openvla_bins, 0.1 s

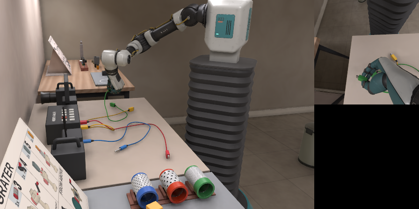R -249 -83 1525, -56 47 69, 79 56 25, 7, tips 14 35 124, 23 57 125, 6 57 125, -10 43 56, -22 42 51. Base. Camera 503, 4 -95 -32

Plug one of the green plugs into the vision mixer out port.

127 129 123 121 144 140 0 128 128 128 128 128 128 128 128 128 128 128 128 128 128 128 128 128 128
